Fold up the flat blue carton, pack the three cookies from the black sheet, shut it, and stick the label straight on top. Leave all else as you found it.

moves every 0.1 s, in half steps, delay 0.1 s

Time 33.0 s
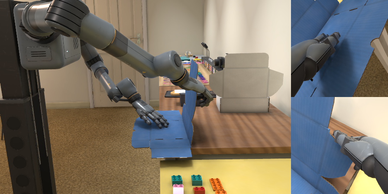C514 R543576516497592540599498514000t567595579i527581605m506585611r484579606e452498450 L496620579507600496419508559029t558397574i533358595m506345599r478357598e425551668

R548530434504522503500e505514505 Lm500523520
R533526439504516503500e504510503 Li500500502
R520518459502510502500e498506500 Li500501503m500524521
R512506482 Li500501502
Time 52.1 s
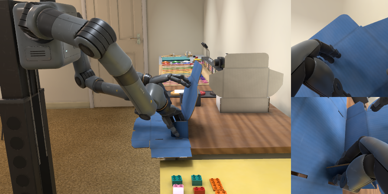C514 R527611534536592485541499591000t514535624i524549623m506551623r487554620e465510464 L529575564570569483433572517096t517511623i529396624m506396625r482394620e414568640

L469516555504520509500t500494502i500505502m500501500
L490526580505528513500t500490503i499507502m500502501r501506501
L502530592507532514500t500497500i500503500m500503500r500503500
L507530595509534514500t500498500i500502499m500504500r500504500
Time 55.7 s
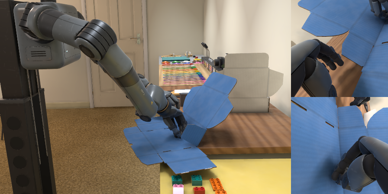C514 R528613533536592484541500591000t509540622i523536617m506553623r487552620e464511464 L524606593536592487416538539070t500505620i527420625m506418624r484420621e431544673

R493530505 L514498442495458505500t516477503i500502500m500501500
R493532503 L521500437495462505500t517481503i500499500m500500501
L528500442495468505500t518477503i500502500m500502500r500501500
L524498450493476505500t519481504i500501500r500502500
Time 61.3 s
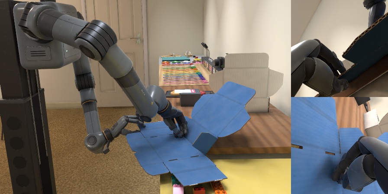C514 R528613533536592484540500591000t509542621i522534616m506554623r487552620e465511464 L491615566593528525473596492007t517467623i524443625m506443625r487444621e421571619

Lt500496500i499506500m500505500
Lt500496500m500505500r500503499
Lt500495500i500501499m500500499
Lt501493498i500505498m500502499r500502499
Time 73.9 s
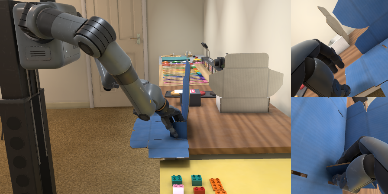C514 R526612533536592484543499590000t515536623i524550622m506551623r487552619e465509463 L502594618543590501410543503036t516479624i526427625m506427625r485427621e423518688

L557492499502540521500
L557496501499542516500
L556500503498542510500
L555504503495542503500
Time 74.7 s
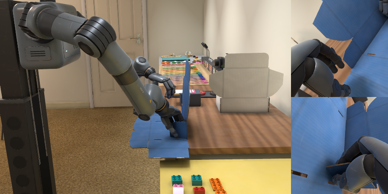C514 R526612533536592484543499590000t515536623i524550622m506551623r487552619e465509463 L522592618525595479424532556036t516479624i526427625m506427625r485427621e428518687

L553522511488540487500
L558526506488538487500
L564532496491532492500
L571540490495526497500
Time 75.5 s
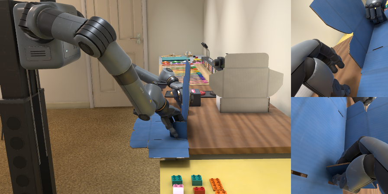C514 R526612533536592484543499590000t515536623i524550622m506551623r487552619e464509463 L546604617521588458460548578036t516479624i526427625m506427625r485427621e450543663

L498508457
L490506459
L480506469
L462508484
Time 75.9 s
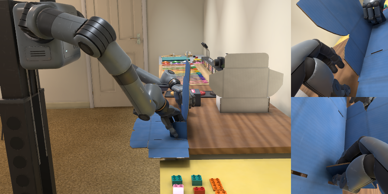C514 R526612533536592484543499590000t515536623i524550622m506551623r487552619e465509463 L545604609521588458460547579036t516479624i526427625m506427625r485427621e449544663

L451508490500496500500
L449508488500490500500
L460508484500488502500
L484506491
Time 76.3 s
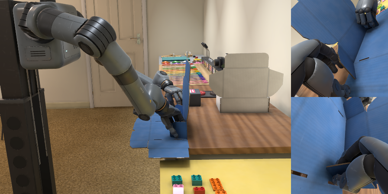C514 R526612533536592484543499590000t515536623i524550622m506551623r487552619e465509463 L534605606523588459457547577036t516479624i526427625m506427625r485427621e439545669

hold
L506504499
hold
L501504494500496500500
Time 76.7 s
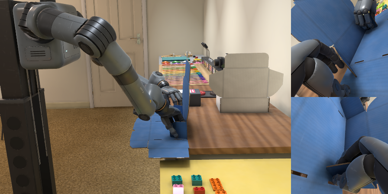C514 R526612533536592484543499590000t515536623i524550622m506551623r487552619e465509463 L532605605524588459455547576036t516479624i526427625m506427625r485427621e435545670

L489506482502482500500
L479506471504470503500i500501500
L476504467504466503500
L480502465504466503500t501497499r500502500
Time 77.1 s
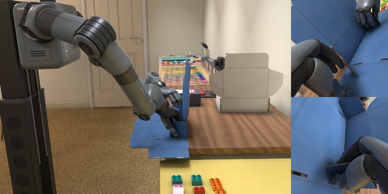C514 R526612533536592484543499590000t515536623i524550622m506551623r487552619e465509463 L529606602528589464446546570036t516479624i526428625m506427625r485427621e431545672

L487504465503464505500t500498500i500501500m500502500
L489504461503464505500m500501500r500503500
L492504460503466505500t500496500i500501500e542468513
L498504461505466505500t501490498i500504499m500502499r500503500e552472504
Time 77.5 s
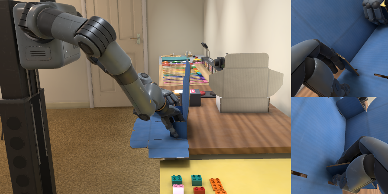C514 R526612533536592484543499590000t515536623i524550622m506551623r487552619e465509463 L524605595535590475426543551031t517477624i526431624m506428624r485429621e431541675

L502506460505464507500t502483496i499507499m500505499r500502500e547492489
L504506460505464507500t501487497r500503500e538514473
L508508459505466507500t501488496i500506499m500505499e530530461
L517508456503466507500t500495499m500504500r500503500e528538451
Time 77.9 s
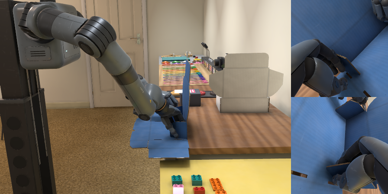C514 R526612533536592484543499590000t515536623i524550622m506551623r487552619e465509463 L524605587536592486413539530010t518462621i525439623m506433623r486432621e439543670

L525508456503466507500e532542443
L529508459503470507500t499502501i500499500r500502500
L529506469503478505500t500502501i500500501m500502500
L520504480503486505500t500502501i500500501m500501500
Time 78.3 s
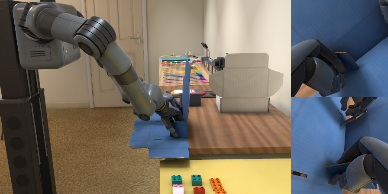C514 R526612533536592484543499590000t515536623i524550622m506551623r487552619e465509463 L527606579534594495407534510004t518459620i525441622m506436623r486435621e444550659

L503502495502494502500t500505502i500498501m500499501
L482498507500498498500t499511503i501493501m500495501r500497500
L460492516501498494500t499514502i501491501m500494501r500496500
L442486515500498488500t499510502r500497500
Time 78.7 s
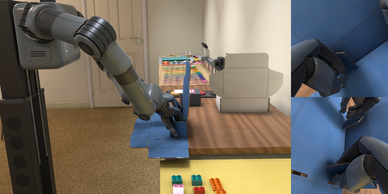C514 R526612533536592484543499590000t515536623i524550622m506551623r487552619e465509463 L525605579535594498406535505014t517467623i525437624m506435624r486434621e441551660

L429482500500494478500t500509501i501493501m500495501r500496500e452508515
L422480482500490469500t500504500i500496500m500497500e454520497
L418480471501488465500t500506500i501494500m500495500r500495500e455530483
L416488469501488464500t500502500i500498500m500498500r500498500e457534471
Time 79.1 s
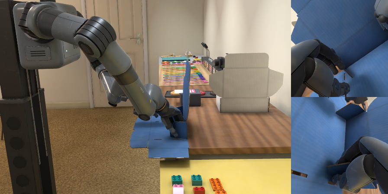C514 R526612533536592484543499590000t515536623i524550622m506551623r487552619e465509463 L508600579552586500414552500031t517477624i526429625m506429625r485429621e431555661

L419502467502488462500t500506500i500495500m500495500r500494500e461536462
L421520468502490462500t500503500i500497500m500497500r500497500e465538452
L423536468503490464500t500507500i501494500m500494500r499494500e468538445
L422550470505490464500t500503500i500498500m500497500r500498500e468536434
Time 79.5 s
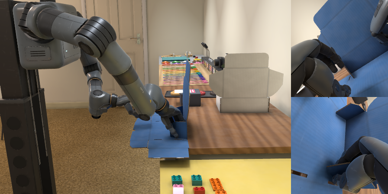C514 R526612533536592484543499590000t515536623i524550622m506551623r487552619e465509463 L491600573573568507433574494040t517482624i526425625m506425625r485424621e423563651

L424556471505490464500t500506500i501494500m500494500r499494500e468536424
L432554472504492468500t500503500i500497500m500497500r500497500e467530422
L445546477503492474500t500505500i500495500m500495500r500495500e461522429
L464534485502494482500e464514446
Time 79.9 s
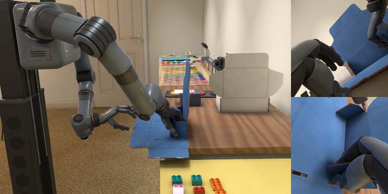C514 R526612533536592484543499590000t515536623i524550622m506551623r487552619e465509463 L476609568586548514452588493051t517487624i527420625m506419625r484419621e418568639

L485518493502498492500e479506473
L500508498
hold
hold
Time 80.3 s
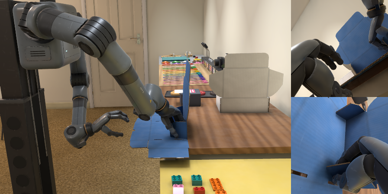C514 R526612533536592484543499590000t515536623i524550622m506551623r487552619e465509463 L470613566590540517461592492056t517490624i527417625m506417625r484417621e413570631

hold
L508528502500500498500t500501500i500499500r500499500e487504481
L508554502502500492500t500502500i500498500m500498500r500498500e486506456
L508572502502502490500t500505500i500495500m500495500r500495500
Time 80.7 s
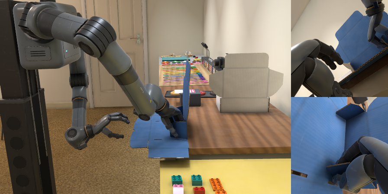C514 R526612533536592484543499590000t515536623i524550622m506551623r487552619e465509463 L471617567591538517462592492057t517490624i527417625m506416625r484416621e412570630

L512576502502502490500t500502500i500498500m500498500r500498500
L518560502502500492500t500504500i500496500m500497500r500496500
L524538501503500496500i500498500m500498500r500498500
L539522500502500500500
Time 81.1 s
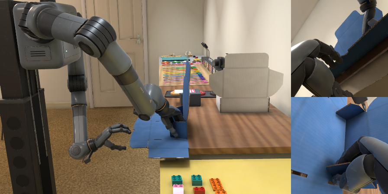C514 R526612533536592484543499590000t515536623i524550622m506551623r487552619e465509463 L473629567594531517470595494065t516494624i527413625m506413625r484412621e413571614

L549508498
L542490496
L525474499499500504500
L514458501498502512500
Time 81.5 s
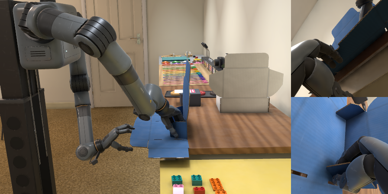C514 R526612533536592484543499590000t515536623i524550622m506551623r487552619e465509463 L480629566594531517470595494067t516495624i527412625m506412625r484411621e417570610

L508446500498504518500
L510438500497506524500m500496500
L518434502498512532500
L526434503496518538500m500493500
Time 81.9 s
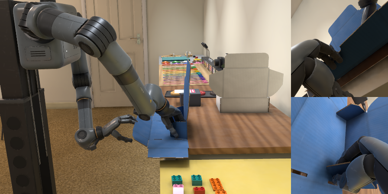C514 R526612533536592484543498590000t515536623i524550623m506551623r487552619e465509464 L482616567587548511452588494065t516495624i527412625m506415625r484411621e415569635

L534440503496520538500m500492499
L542450502496520538500
L553462502498518538500m500492499
L555476501500518541500
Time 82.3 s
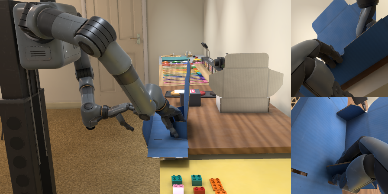C514 R527612533536592484543499590000t516536623i524550623m506551623r487552619e465509464 L488606567572569500431572501067t516495624i527412625m506411624r484411621e416565649

L555490503502516541500m500495500
L551500502504514542500e529486520
L549512502506512542500i500499500m500497501e535490509
L545520501506508542500m500499501e537494499
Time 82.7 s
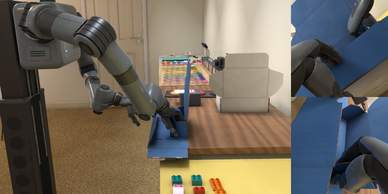C514 R527612533536592484543499590000t516536623i524550623m506551623r487552619e465509464 L497604568548587494413549511069t516495624i527412625m506408624r484411621e420561656

L536528501506506540500
L527530499505504534500m500501501
L516530499504502523500m500500502
Lm500500502
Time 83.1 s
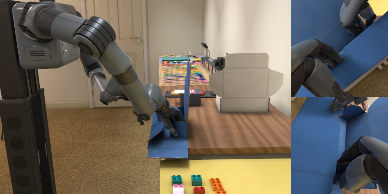C514 R526612533536592484543499590000t516536623i524550623m506551623r487553619e465509464 L501605567528596495405528516068t516495624i527413625m506410623r484411621e427559655

R499536494 L508532502m500500503
R499538494 L502526502500498502500
L491514502498498489500i500497500
L481504502496500479500
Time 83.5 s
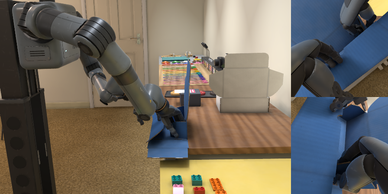C514 R527612533536592485543498590000t516536623i524550623m506551623r487553619e465510464 L500605567533594495407533516068t516495624i527411625m506410625r484411621e425560656

L471496502494500468500i500499500
L462498505493500464500t500499500i500501500m500500499e464494519
R499536494 L457508510493500464500m500501499e470492518
L455522522493498466500t501500500i500501500m500500499r500502500e474490519
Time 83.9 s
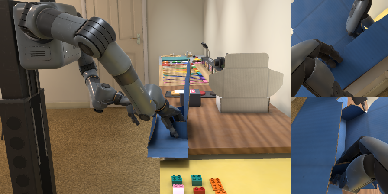C514 R527612533536592485543498590000t516536623i524550623m506551623r487552619e464510463 L494604568553584491417554514068t516495624i527411625m506411625r484411621e419559658

L454534544493496472500t500495500i500503500m500501499
L462538566496494479500t501490500i500506500m500503499r500504500
L483538586498494487500t501483499i499510500m500505499
L505534597499492494500t501485499i499509500m500506500r500504500
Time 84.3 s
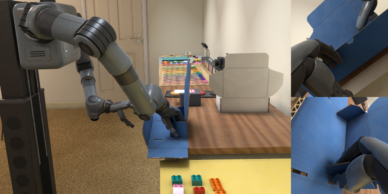C514 R527612533536592484543498590000t516536623i524550622m506551623r487552619e465509464 L485610583569571492429570509054t517486624i527417625m506414624r484415621e413554666

L516530601498492498500t499503500i500501500m500503501
L518528595498494498500t499507501i500499500m500503501r500503500
L515522576500494498500i500498500
L512516551t500503500
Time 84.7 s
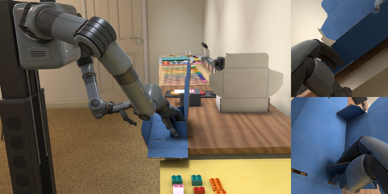C514 R527612533536592484543498590000t515536623i524550622m506551623r487552619e465509464 L488615603572569494431572505051t517486624i527420625m506419625r484418621e412547673

L509510524
hold
hold
R498536491
L505502497500500500500
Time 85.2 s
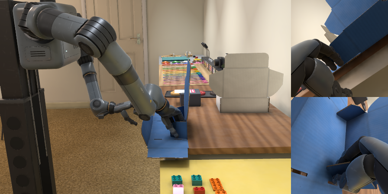C514 R527612533536592484543498590000t516536623i524550623m506551623r487552619e465509464 L488616606572569495431572505052t517488624i527420625m506419625r484418621e412546674

L513500498
L532496502501498504500
L553490502501496506500e522494502
L560484498500492508500
L557482489500484512500
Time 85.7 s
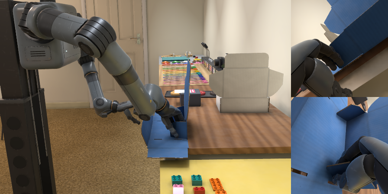C514 R527612533536592484543498590000t516536623i524550623m506551623r487552619e465509463 L493615606571571496429571503052t517488624i527420625m506419625r484418621e415546674

L547478477499474516500
L537476467498470518500
L526474460498468520500i500498500
L521476457495468517500
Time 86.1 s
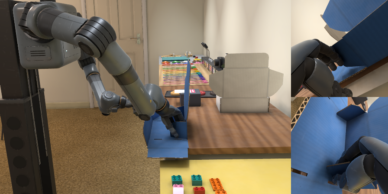C514 R527612533536592484543498590000t516536623i524550623m506551623r487552619e465509463 L502610603563578506423563491051t517488624i527421625m506419625r484418621e415551669

L515480456491468513500i500498500e503550435
L511482457490470510500t500499500i500501500m500501500r500502500e507544436
L506484458490480508500t500495500i500503500m500502500
L506486462493492505500t500490499i500506499m500503499r500505500
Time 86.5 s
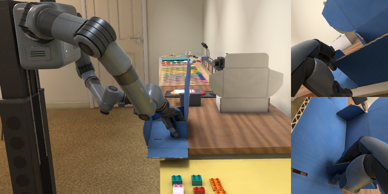C514 R527612533536592484543498590000t516536623i524550623m506551623r487552619e465509463 L504605594551585514421553469052t517488624i527419625m506419625r484419621e415561656

L506490471495502503500t501485498i499508499m500505499
L505494476497510504500t501489498m500505499r501507500
L502496478499514506500t501489498i500506499
L502496480497516505500m500502500
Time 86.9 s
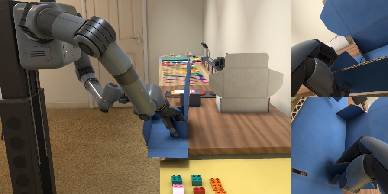C514 R527612533536592484543498590000t516536623i524550623m506551623r487552619e465509463 L504603588549587511420549466036t516478623i526427624m506424624r485424621e416564651

L502498482497516504500t503489498i499507499m500505499r500504500
L501498484497514504500i499507500m500505500r500505500
L503500486497514505500t503492499i499507500m500505500r500505500
L502502488497514504500t502492499i500506499m500504500r500504500
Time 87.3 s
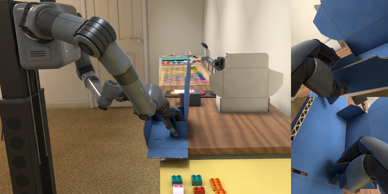C514 R527612533536592484543498590000t516536623i524550623m506551623r487552619e465509463 L503602584546589503415546475022t516470622i525433624m506430623r485431621e416562655

L502502492497514504500t502492499i500506499m500504500r500504500
L502502492497516504500t501492499i500505499m500504500r500504500
L501504494496516501500i500505499m500504499r500504500e507480528
L501504494496518501500t501493498i500505499m500504499r500504500
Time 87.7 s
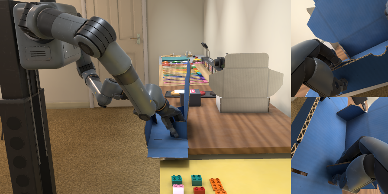C514 R527612533536592484543498590000t516536623i524550623m506551623r487552619e465509463 L502601582545589496411544484012t517465621i525438623m506435624r486436621e417559660

L501504496496518501500t501495499m500503500r500504500
L501504496494518501500t500501501i500501501m500501501
L501504496496516501500t500504502r500502500
L503504496498512502500t500502501m500501500r500502500
